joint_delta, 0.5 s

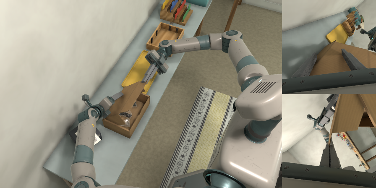R joints 55 62 -70 93 -11 64 33, 555 -211 230, -5 100 0, -70 -3 -71, 2. L joints 71 22 -85 81 -70 40 15, 678 -109 106, 5 -82 -58, -44 -54 72, 93. Torso joints 701. Camera 177 488 1242, 29 -50 -82, -87 -49 0

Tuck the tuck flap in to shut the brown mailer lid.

R433499560510469499264498 L500496502493506508495500
